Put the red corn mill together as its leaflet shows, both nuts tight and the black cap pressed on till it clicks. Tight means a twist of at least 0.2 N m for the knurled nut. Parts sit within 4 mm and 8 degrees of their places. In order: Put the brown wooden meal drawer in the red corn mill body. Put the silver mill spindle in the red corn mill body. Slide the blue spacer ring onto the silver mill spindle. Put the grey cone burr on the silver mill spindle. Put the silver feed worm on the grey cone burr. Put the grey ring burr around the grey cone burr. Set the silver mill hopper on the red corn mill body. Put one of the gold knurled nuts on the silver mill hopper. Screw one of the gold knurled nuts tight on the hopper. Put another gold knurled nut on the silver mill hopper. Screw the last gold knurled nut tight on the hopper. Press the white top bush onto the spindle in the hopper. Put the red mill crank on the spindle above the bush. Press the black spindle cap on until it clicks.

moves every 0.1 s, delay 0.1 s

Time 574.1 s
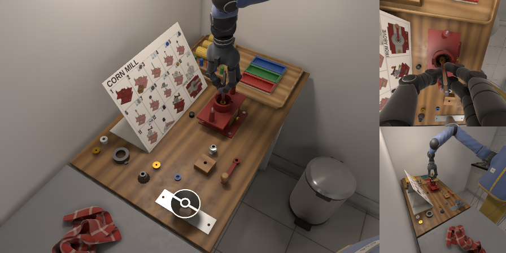C551 R528674443507600498586493449000t500490676i515512678m485501674e622547426

R500498498
hold
hold
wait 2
R500494499
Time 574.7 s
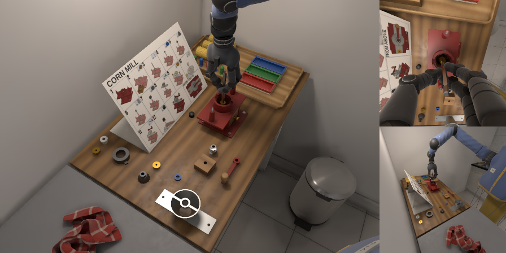C551 R528674443507600498586493449000t500490676i515512678m485501674e622547426

R500490499501500500500
hold
R500496498
hold
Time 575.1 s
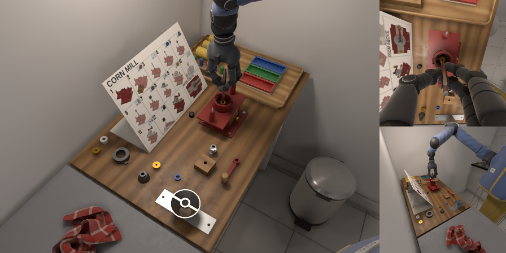C551 R528671443507600499586493449000t500490676i515512678m485501674e623546426

hold
R499499498
R499500498500501500500
R499502497
R499502497
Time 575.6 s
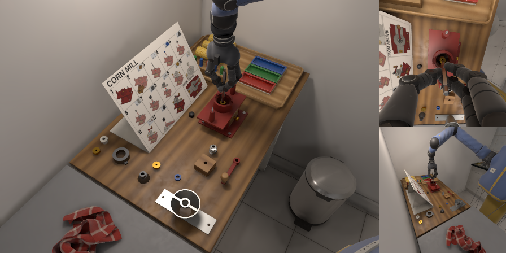C551 R528672443507600498585493448000t500490676i515512678m485501674e622546426

R499502498
R500501498
R500501498
R500501498
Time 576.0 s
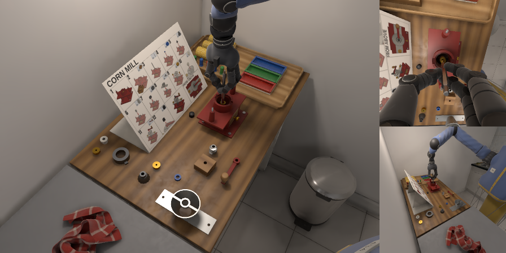C551 R528674443507600498585493448000t500490676i515512678m485501674e622547426

R500502499
R500498499
hold
hold
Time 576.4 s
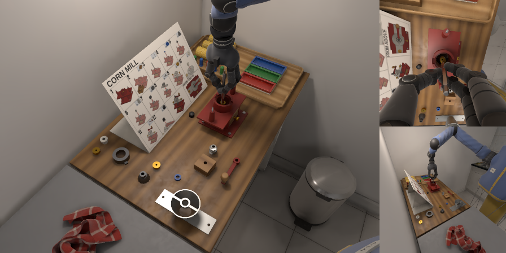C551 R528673443507600499585493448000t500490676i515512678m485501674e622547426

hold
hold
hold
R500494498500499500500
R500490498
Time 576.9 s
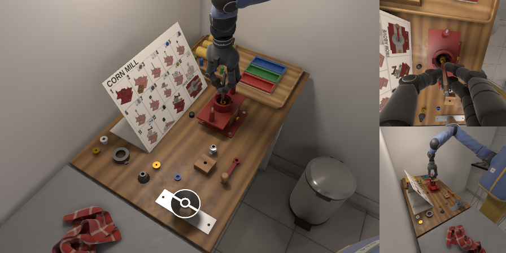C551 R528673443507600498585493449000t500490676i515512678m485501674e622547426

hold
R500496499
hold
hold
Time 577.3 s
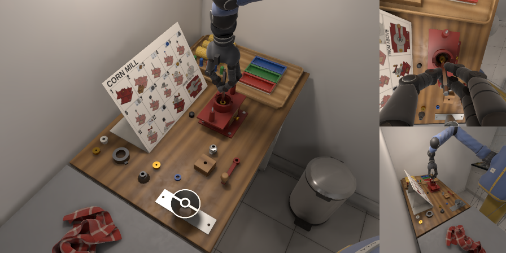C551 R528671443507600498586493449000t500490676i515512678m485501674e622546426

hold
R500500498
R500501497
R500502497
R500502497
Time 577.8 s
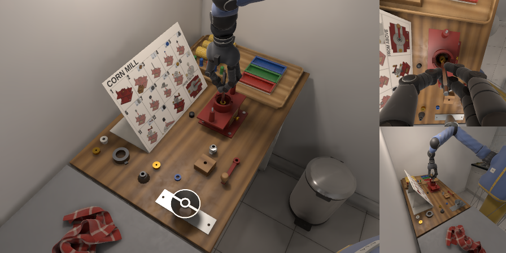C551 R528672443507600498586493449000t500490676i515512678m485501674e622547426

R500502498
R500501499
R500501499
R500501498
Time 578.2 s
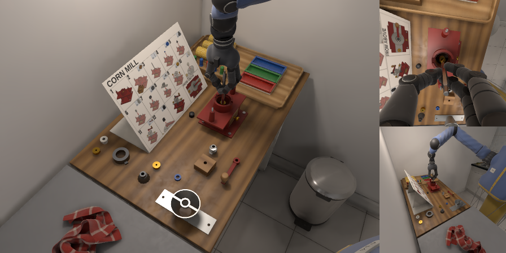C551 R528674442507600498586493449000t500490676i515512678m485501674e622547426

R500498499
R500498499
hold
Ri500478489m500494497
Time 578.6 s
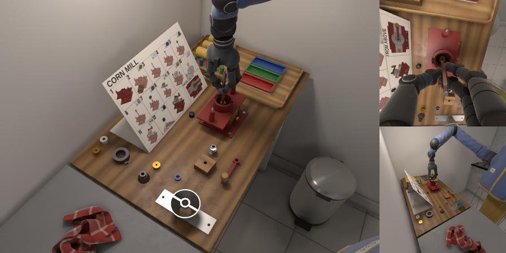C551 R528674442507600498586493449000t500490676i515512678m485501674e622547426

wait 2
R499494498
R499491498499501500500
R499492498
R500496499500500500500
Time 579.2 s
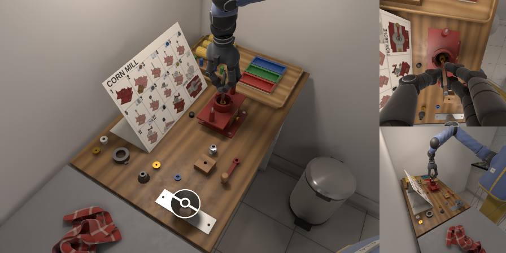C551 R528672442507600497585493448000t500490676i515511678m485501674e622547426

hold
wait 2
R500499499
R500500500501500500500
R501501502
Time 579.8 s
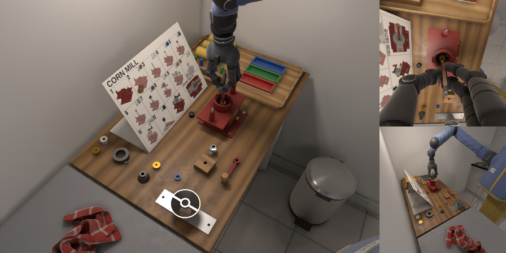C551 R528672442507600498586493449000t500490676i515511678m485501674e623547426

R501501502
R500501501
R500501499
R500501498
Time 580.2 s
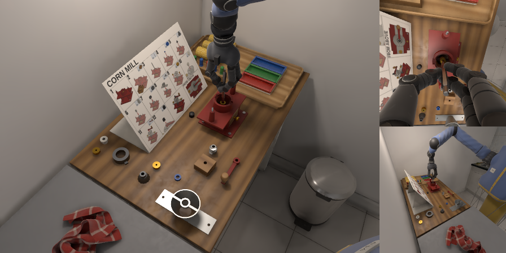C551 R528673444507600498586493449000t500490676i515511678m485501674e623547426

R500501498
R500501499
R500501499
R500501498
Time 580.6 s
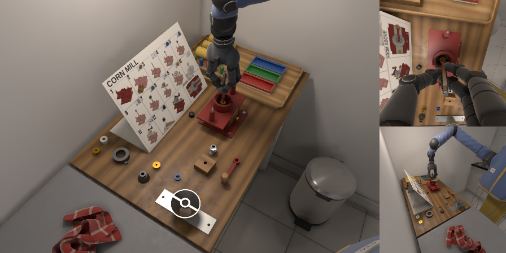C551 R528674444507600498586493449000t500490676i515511678m485501674e622548427

R500502498
R501503498
R501503498
R501503499
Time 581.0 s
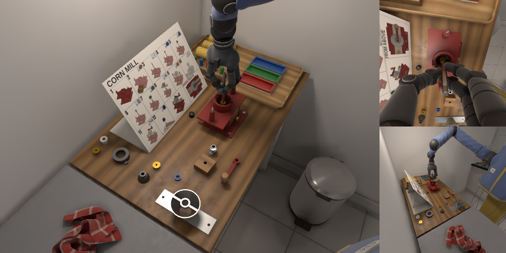C551 R528676443507600498586493449000t500490676i515511678m485501674e622549427

R500503499
R500503498
R501503498
R501503498
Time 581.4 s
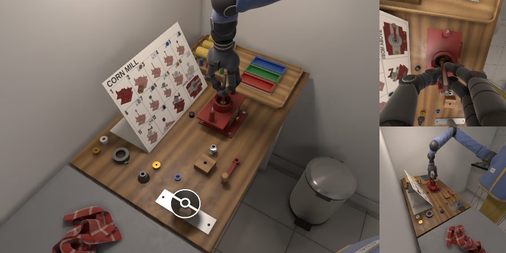C551 R528678443507600498586493449000t500490676i515511678m485501674e622550428

R501503498
hold
hold
hold
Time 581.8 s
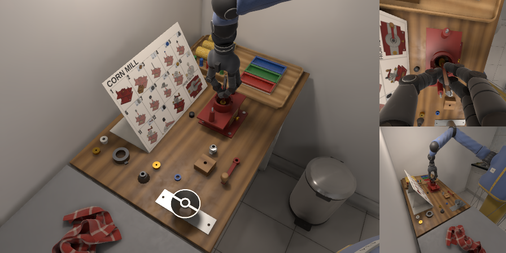C551 R529679443507600498586493449000t500490676i515511678m485501674e623551428

Rt500507497i500488495m500497499
Rt500501500i500499500m500499500
R500499499t500498500i500501500m500501500
Rt500497500i500502500m500503500
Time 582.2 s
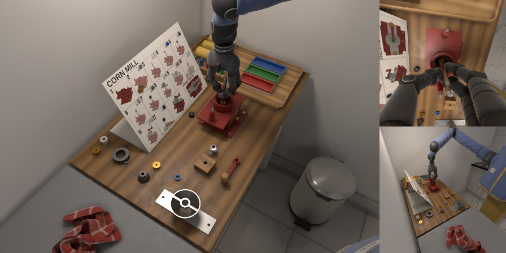C551 R529679443507600498586493449000t500489677i515513679m485502675e623551428

Rt500496500i500503499m500504500
Rt500492500i500507499m500511501
Rt500488500i500512499m500518502
Ri500508500m500516503
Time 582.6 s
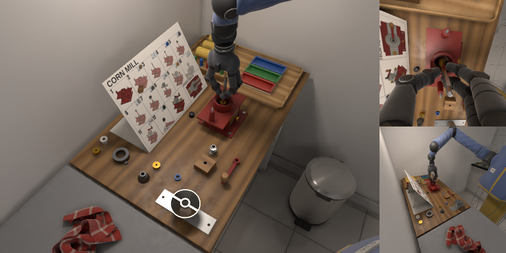C551 R529680443507600498586493449014t500480677i515520678m485512676e623551428

Rm500511502
Rm500506501
hold
hold
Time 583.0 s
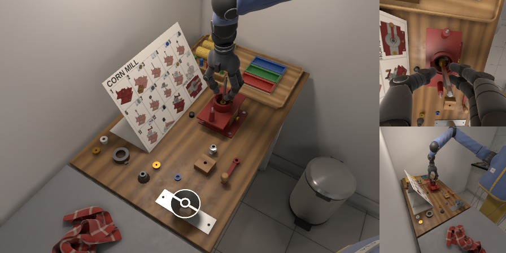C551 R529680443507600498586493449027t500474676i515524678m485523678e623551428

hold
Rt500497501i500504501m500504501
Rt500481506i500519505m500519505
Rt500461506i500536505m500542505
Rt500448501i500553500m500550501
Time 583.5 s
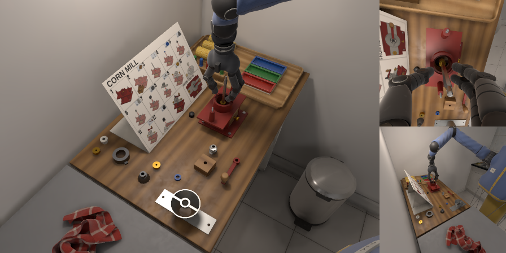C551 R529680443507600498586493449050t500463681i515536681m485536681e623551428

Rt500453494i500548495m500546495
Rt500472494m500529495
Rt500489496
Rt500496499
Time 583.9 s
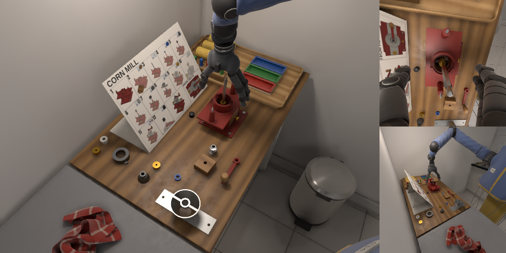C551 R529680443507600498586493449152t500411678i515588679m485589679e623551428

Rt500498499
R499493498t500507499i500491500m500491499
R499483498500499500500t500512500i500488500m500487500
R500470499t500511500i500489500m500490499e503485493
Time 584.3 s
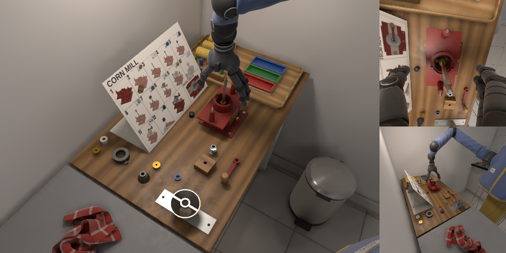C551 R529678443507600498586493449148t500414677i515584679m485585679e623551428

R500459499t500509499i500489499m500490499e504480490
R500455498t500507500i500489500m500489500e504480489
R500459498t500506500i500489500m500489500e503482490
R497470494t500506500i500488500m500488500
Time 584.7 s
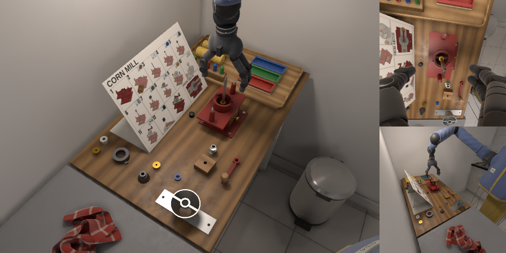C551 R529662443507600498586494449122t500426677i515570678m485570678e625543424

R491485486t500507500i500488500m500489500
R485498475t500507500i500488500m500488500
R480508465500500500500t500508500i500488500m500488500
R476514459501500501500t500509500i500488498m500488500e480506502
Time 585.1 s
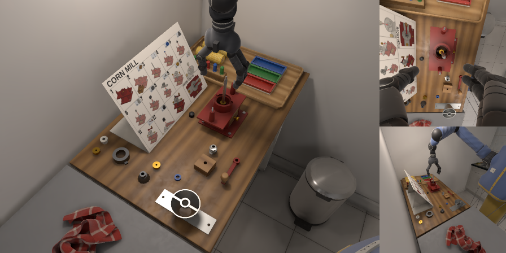C551 R524657436507600498586493449099t500434677i515555678m485556678e623539422

R475517456t500509500i500488492m500488494e478507502
R475519455500500502500t500509500i500488487m500488489e476510503
R475520455t500509500i500488485m500487483e475512504
R475521455500500502500t500509499i500489490m500489488e473514504
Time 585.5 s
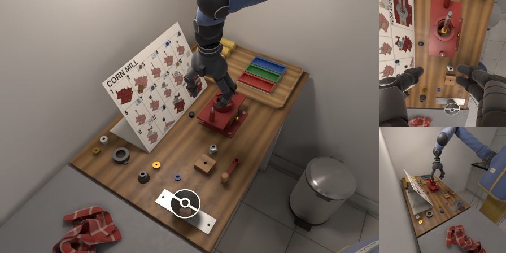C551 R513665418505600500586495449071t500445677i515538668m485540670e613541422

R475523456500500502500t500511491i500490495m500490493e472514503
R475523457500500503500t500512486i500491498m500491498e470515502
R476523457t500512484m500494499e469516501
R476524457499500502500t500511490i500496500m500495500e466518500
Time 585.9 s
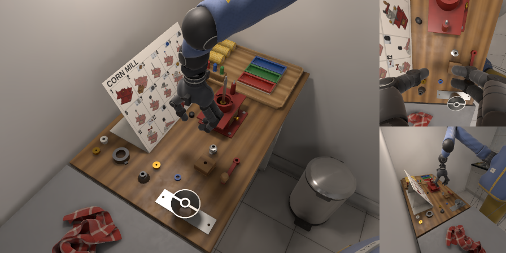C551 R502675400503600500586498449044t500460666i515526660m485527660e599545422

R476526457500500502500t500508495e465518499
R477526460500500502500t500507499e465519498
R479525464t500505500e467519497
R484522472t500505500
